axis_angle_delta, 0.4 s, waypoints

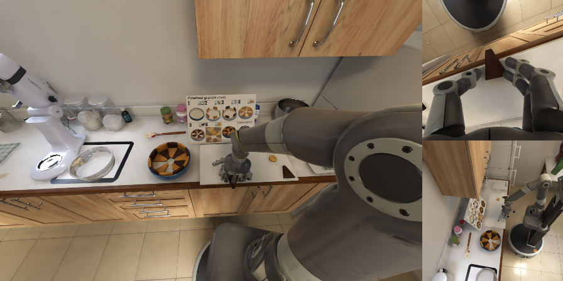R 385 121 49, 4 0 -100, 17 98 0, 45, tips 0 -35 176, 30 34 179, 0 33 178, -30 118 163. Base. Head 11 47. Camera 19 171 694, 67 13 -73, 18 -98 0

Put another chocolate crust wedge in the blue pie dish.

position: -3.0 -0.1 -1.3; rotation: -0.02 -0.14 0.99 19.1; gripper: 4.6; index: 0.0 0.0 0.0; middle: 0.0 0.0 0.0; ring: 0.0 0.6 -0.5
base: 0.0 0.0 0.0
head: -0.1 0.0
